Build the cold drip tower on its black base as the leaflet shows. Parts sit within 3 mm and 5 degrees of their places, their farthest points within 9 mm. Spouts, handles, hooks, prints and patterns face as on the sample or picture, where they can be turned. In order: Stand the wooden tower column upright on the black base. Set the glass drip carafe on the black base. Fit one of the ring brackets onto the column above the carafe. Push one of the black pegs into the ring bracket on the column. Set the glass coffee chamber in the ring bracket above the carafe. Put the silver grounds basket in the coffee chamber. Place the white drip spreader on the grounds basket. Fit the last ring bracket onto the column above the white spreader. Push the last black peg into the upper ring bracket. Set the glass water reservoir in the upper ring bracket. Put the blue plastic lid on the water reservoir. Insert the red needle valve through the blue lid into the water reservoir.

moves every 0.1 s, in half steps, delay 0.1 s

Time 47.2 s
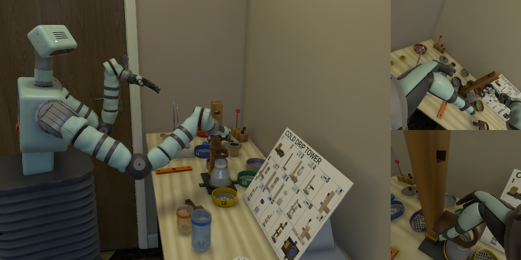C521 R530646607490584554598499520053t513495604i513584605m505536562e457642541 L456604658560526425435462435081t513510603i518411604m503410605e396656671

L479586466517516492500e410562531
L482598463516514491500e397562533
L484600462513512490500e391550538
L478600461511510491500e393542524
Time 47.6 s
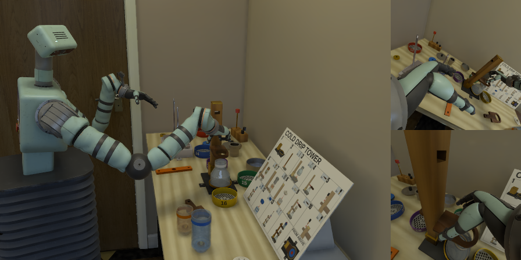C521 R530645607490584554598499520053t513495604i513584605m505536562e457642541 L452622651553533422426473438081t513510603i518411604m503410605e378668678

L471598462510510493500
L462596461508510494500
L457592460506508495500
L453588458506506495500
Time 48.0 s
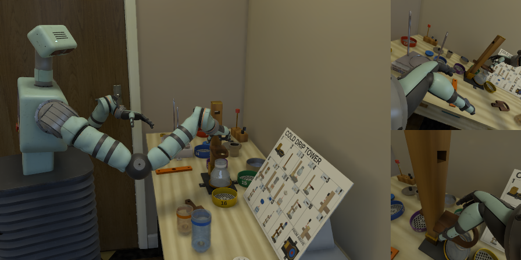C521 R530645607490584554598499520053t513495604i513584605m505536562e457642541 L448642643550536421421481441081t513510603i518411604m503410605e354677678

L451586459505506496500e399512467
L450582460505506496500e404504467
L451576462505506496500
L460560470
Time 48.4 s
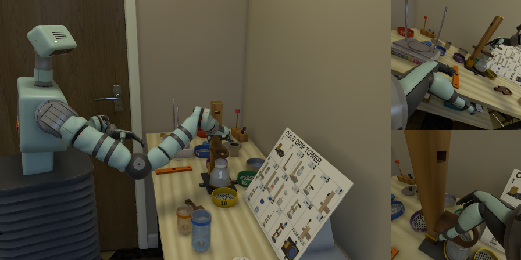C521 R530645607490584554598499520053t513495604i513584605m505536562e457642541 L437662634548538421418487444081t513510603i518411604m503410605e332680670

L470542480502504499500
L484520489
R498496501
L498498501
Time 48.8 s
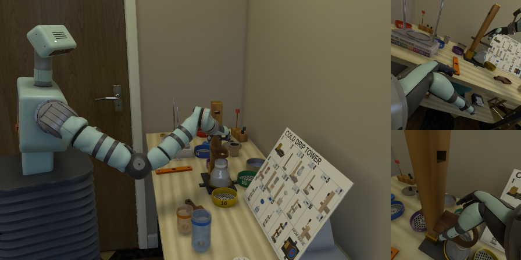C521 R530645607490584554598499520053t513495604i513584605m505536562e457642541 L430674628546539420416489446081t513510603i518411604m503410605e321679668

hold
R498492497
R500474487499504498500
R503454478496506498500
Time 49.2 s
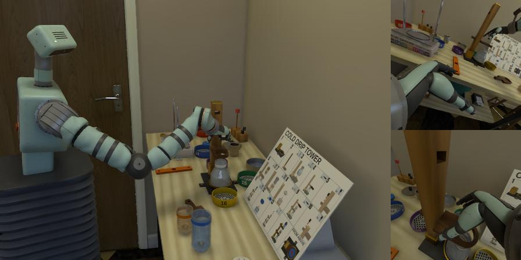C521 R530645607490584554598499520053t513495604i513584605m505536562e457642541 L430674628546539420416489447081t513510603i518411604m503410605e321679668

R504432466494510499500
R508414458492512499500
R510408454490514500500
R511406451490514500500
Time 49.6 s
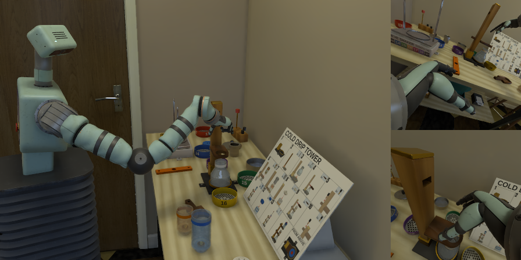C521 R532632600494586551599499513053t513495604i513584605m505536562e460634538 L430674628546539420416489447081t513510603i518411604m503410605e321679668

R509406453489514499500
R509406453489514499500
R510406454490514500500
R510406454490512500500
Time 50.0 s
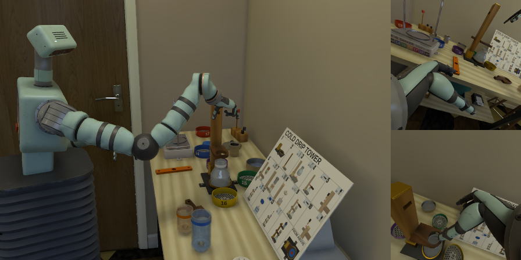C521 R535612589500590544600499502053t513495604i513584605m505536562e464620535 L430674628546539420416489447081t513510603i518411604m503410605e321679668

R510406454490514500500
R509408456490514500500
R509410456490514500500
R508416458490512500500
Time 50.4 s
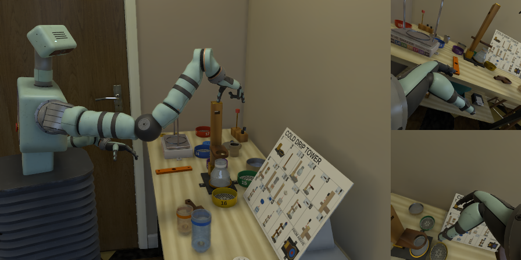C521 R538592579503593538600500492053t513495604i513584605m505536562e467603537 L430674628546539420416489447081t513510603i518411604m503410605e321679668

R506432468493510500500
R501452479494508499500
R500474490
R498490497
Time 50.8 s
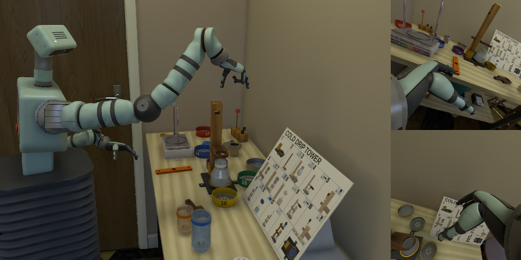C521 R540579572505594533599500485053t513495604i513584605m505536562e466589540 L430674628546539420416489447081t513510603i518411604m503410605e321679668

hold
hold
hold
B503500506
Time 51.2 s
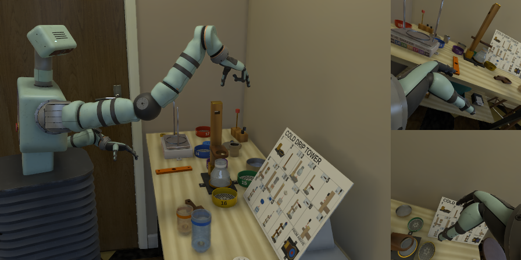C521 R541578570505595532599500484053t513495604i513584605m505536562e466589540 L430674628546539420416489447081t513510603i518411604m503410605e321679668

L497498500 B508500516
B514499528
B519499539
B524499548
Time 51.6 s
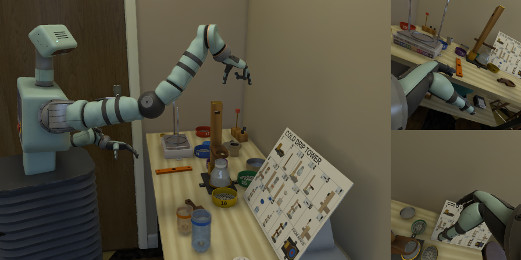C521 R544577580504595532599499489053t513495604i513584605m505536562e472589547 L431674632550539422419490443081t513510603i518411604m503410605e321679668

B529499557
B533499564
B535500570
B537500575
